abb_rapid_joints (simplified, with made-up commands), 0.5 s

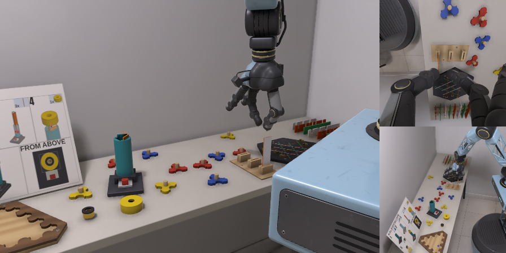R joints -12 30 -50 133 42 25 -50, 462 -280 169, 4 -15 -99, 93 -35 9, 14, tips 0 -20 176, 30 123 159, 0 18 178, -30 125 157. Torso joints 483. Camera 39 507 424, 64 -71 -30, -75 -66 -2
MoveAbsJ [-12.2,30.0,-50.5,133.2,41.7,25.4,-49.9], v10, fine, tool0;
g_MoveTo 14.1;
Set_thumb [0.0,-19.6,175.5];
Set_index [30.3,122.9,158.7];
Set_middle [0.0,17.8,177.8];
Set_ring [-30.3,124.8,156.6];
Set_torso [483.4];

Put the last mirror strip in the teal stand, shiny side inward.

MoveAbsJ [-11.7,31.2,-50.8,133.5,40.2,24.1,-50.9], v40, fine, tool0;
g_MoveTo 13.9;
Set_thumb [0.0,-18.9,175.5];
Set_index [30.3,125.6,156.1];
Set_middle [0.0,17.9,177.7];
Set_ring [-30.3,124.4,156.8];
